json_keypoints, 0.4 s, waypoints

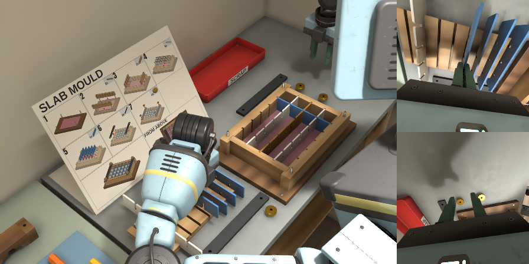R 587 -320 98, -1 1 -100, -99 -14 0, 36. L 465 268 62, 0 0 -100, 14 -99 0, 3. Base. Camera -92 717 971, 55 -46 -70, -66 -75 -2
{"right": {"points": [587.4, -320.5, 218.5, 614.3, -315.7, 98.3, 559.0, -323.6, 98.6]}, "left": {"points": [465.5, 267.8, 181.7, 467.0, 256.4, 61.6, 463.7, 279.4, 61.7]}, "base": [0.0, 0.0, 0.000]}

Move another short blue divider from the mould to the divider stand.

{"right": {"points": [587.0, -320.5, 218.8, 614.0, -315.7, 98.7, 558.7, -323.6, 98.9]}, "left": {"points": [465.4, 268.1, 177.4, 466.9, 258.1, 57.4, 463.9, 278.1, 57.4]}, "base": [-0.1, 0.0, 0.000]}
